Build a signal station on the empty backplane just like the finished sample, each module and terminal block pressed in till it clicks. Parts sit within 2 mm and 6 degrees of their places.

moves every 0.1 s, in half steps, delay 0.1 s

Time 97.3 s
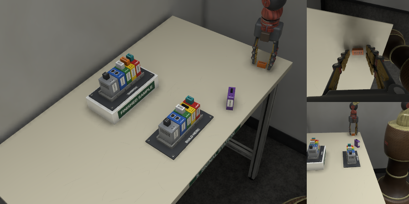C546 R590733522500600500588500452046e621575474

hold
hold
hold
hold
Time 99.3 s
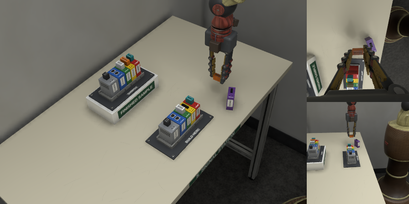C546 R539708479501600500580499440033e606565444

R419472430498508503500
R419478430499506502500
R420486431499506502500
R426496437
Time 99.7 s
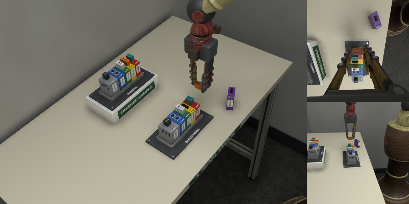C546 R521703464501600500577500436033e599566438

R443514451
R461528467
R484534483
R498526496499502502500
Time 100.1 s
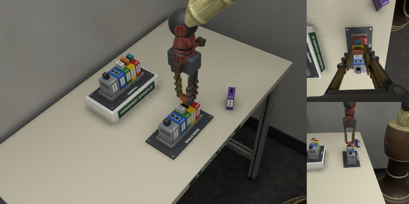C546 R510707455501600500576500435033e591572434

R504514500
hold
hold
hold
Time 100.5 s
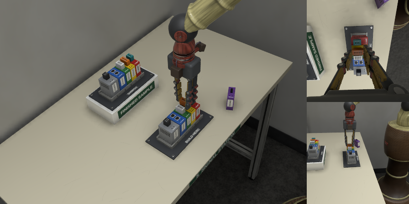C546 R510710455500600500576500435033e589574434

hold
hold
R504496505
hold
R504496505
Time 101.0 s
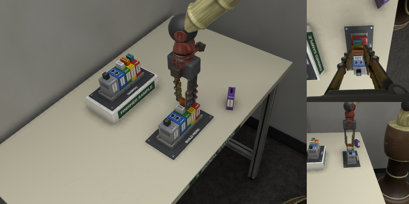C546 R510710455500600500576500435033e589574434

R503496502
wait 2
R503498499
R504500500
R504502500
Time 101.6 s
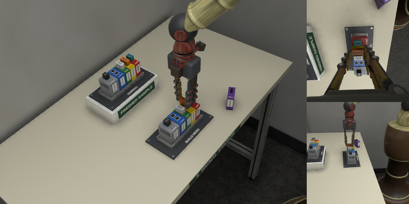C546 R510710455500600500576500435033e589574434

R503504502
R502506501
R502506501
R503504499
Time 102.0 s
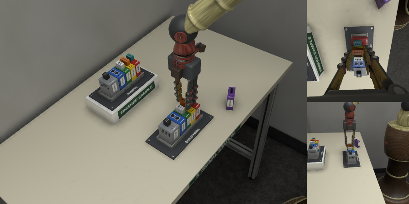C546 R510712455500600500576500435033e588574434

R504504500
Re482504503
hold
hold
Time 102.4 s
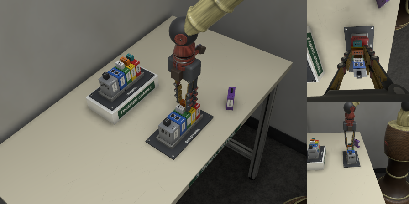C546 R510713455500600500576500435033e588575434

hold
R502500501
R502502501
hold
hold
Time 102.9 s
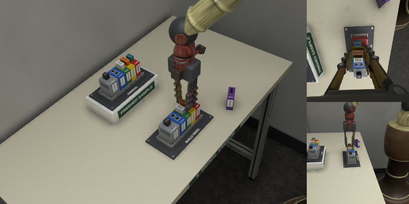C546 R510713455500600500576500435033e587575435

R503506502
R502510501
R502514501
R502520501
hold
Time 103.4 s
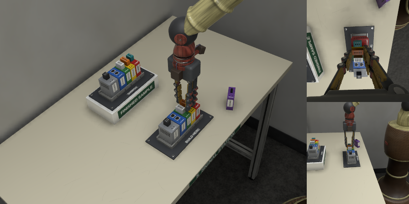C546 R510713455500600500576500435033e587575435

hold
R503510502
R502504501500500500514
R502502501
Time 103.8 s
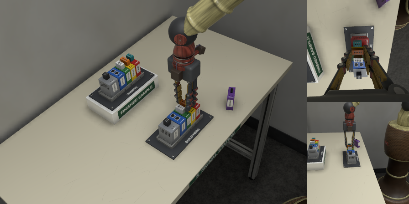C546 R510714455500600500576499435033e586576435

hold
hold
hold
hold
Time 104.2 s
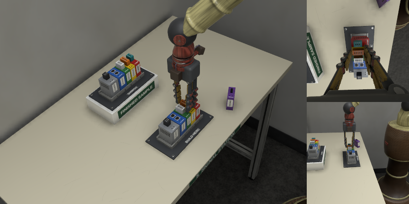C546 R509714455501600500576499435040e586576435

hold
hold
R504496500
hold
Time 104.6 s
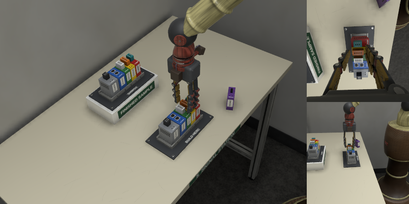C546 R510714455501600500576499435047e587575435

hold
R504486500
R504470500
R502444501
R502424501
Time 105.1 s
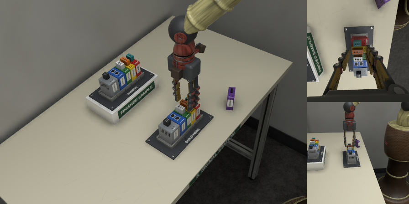C546 R510711455501600500576499435047e588574434

R502410501
R504406500
R503412499
R502426501
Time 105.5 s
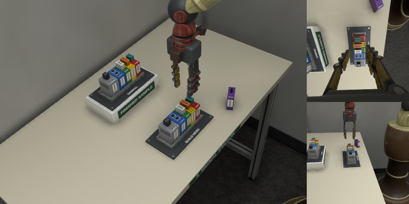C546 R510693455500600500576500435047e595567433

R502452501
R502468501
hold
hold
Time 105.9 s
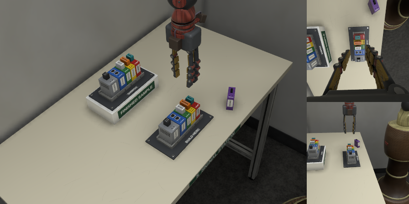C546 R510684455500600500576500435047e599563432

hold
R503496502
hold
hold
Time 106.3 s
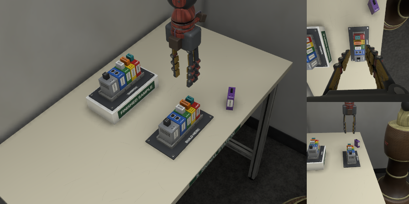C546 R510684455501600500576499435047e599563431

hold
hold
hold
hold
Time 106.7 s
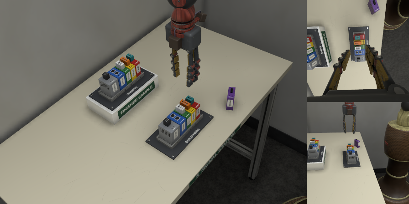C546 R510684455501600500576499435047e599563432

done
